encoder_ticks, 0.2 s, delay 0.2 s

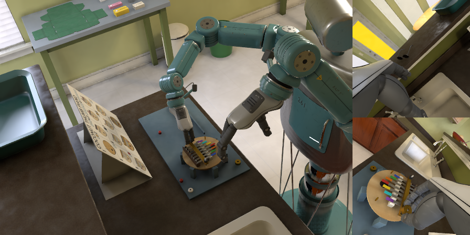R joints 105 48 -110 86 126 -52 -53, 519 -207 112, -1 -1 -100, 23 97 -1, 13, tips 14 30 124, 24 59 125, 6 57 125. L joints 127 20 -57 45 64 -108 20, 564 240 524, 0 0 -100, -100 0 0, 96, tips 15 12 123, 21 -106 124, 4 -106 125. Torso joints 353. Base. Camera 876 701 1137, -25 -69 -68, -89 44 -13
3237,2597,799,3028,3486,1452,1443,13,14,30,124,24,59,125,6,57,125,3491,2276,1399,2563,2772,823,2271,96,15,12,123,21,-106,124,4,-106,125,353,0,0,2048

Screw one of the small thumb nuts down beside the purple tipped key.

3422,2605,562,3228,3167,1705,2118,0,17,45,120,23,51,123,6,49,122,3490,2277,1399,2565,2772,823,2272,96,15,12,123,21,-106,124,4,-106,125,354,0,0,2048
